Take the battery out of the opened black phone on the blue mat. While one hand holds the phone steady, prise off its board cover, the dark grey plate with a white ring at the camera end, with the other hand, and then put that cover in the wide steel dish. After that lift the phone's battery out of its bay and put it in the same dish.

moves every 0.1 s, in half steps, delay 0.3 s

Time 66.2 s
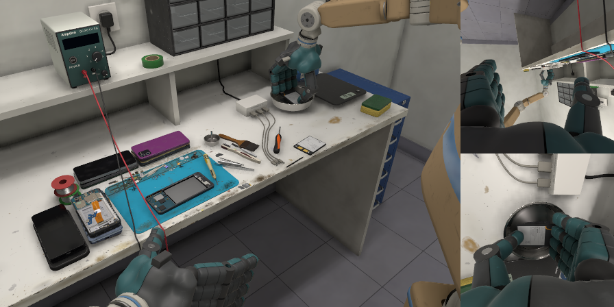C535 R549646546488598517442479579058t500457680i543541684m514541684r486541684l457541684e615558479 L481641365540540583413488548156t500597680i543407683m514407683r486407683l457407683e534610285

Rt500513497i500496499m500496499r500496499l500496499
Rt500499500i500503500m500503500r500503500l500503500
Rt500494501i500505500m500505500r500505500l500505500
Rt500492501m500505500r500505500
hold
Rt500496500
Rm500501500r500501500
Rt500498500
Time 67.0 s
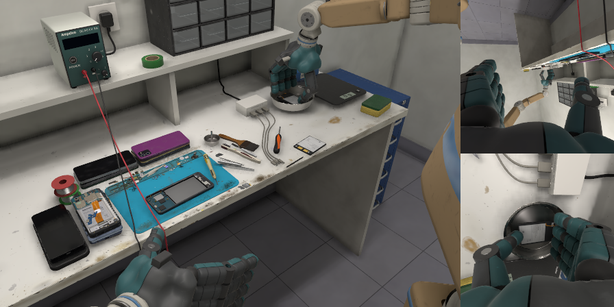C535 R549646546488598517442479579065t500454680i543545683m514545683r486545683l457545683e615558479 L481641365540540583413488548156t500597680i543407683m514407683r486407683l457407683e534610285

hold
Rt500498500
hold
hold
R502480496
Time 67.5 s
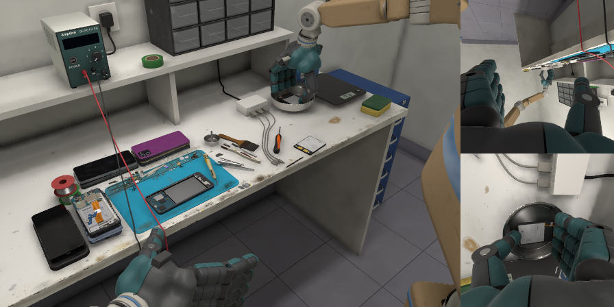C535 R549646546488598517442479579069t500451680i543546683m514546683r486546683l457546683e615558479 L481641365540540583413488548156t500597680i543407683m514407683r486407683l457407683e534610285

R501464494
R497452490
R492448479t500501500
R479452462
R469462443
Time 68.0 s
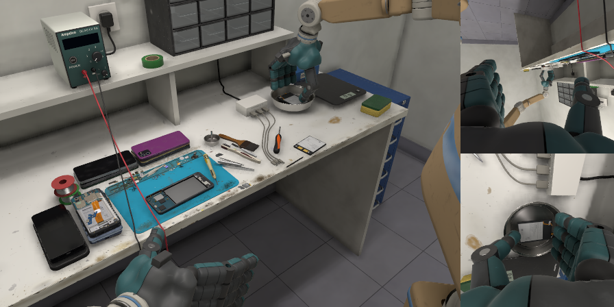C535 R548640545488598517442479579070t500450680i543546683m514546683r486546683l457546683e617553480 L481641365540540583413488548156t500597680i543407683m514407683r486407683l457407683e534610285

R460470430498500500500
R452472424
R449474421
R452478424
